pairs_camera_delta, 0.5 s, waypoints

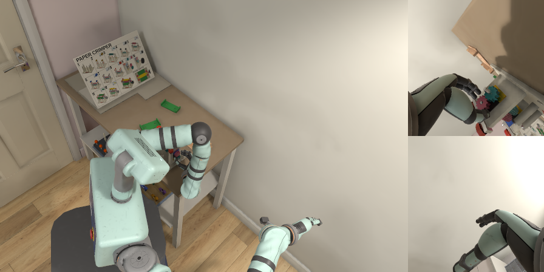R 347 321 1135, 35 41 84, 84 -54 -9, 81, tips 13 -10 103, 18 89 104, 3 90 105. L -117 94 1555, -72 -55 42, -69 51 -51, 33, tips 13 -16 105, 20 -62 105, 5 -62 105. Base. Camera 1363, 9 -62 -78

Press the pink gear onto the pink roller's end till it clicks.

R: position x=+0 y=-1 z=+0 index index_x=+0 index_y=+0 index_z=+0 | L: position x=-4 y=-4 z=+2 rotation rx=+0.0 ry=+0.0 rz=-0.1 grip=+1 thumb thumb_x=+0 thumb_y=+0 thumb_z=+0 index index_x=+0 index_y=+0 index_z=+0 middle middle_x=+0 middle_y=-1 middle_z=+0 | base forward=+0 left=+0 turn_left=+0.0
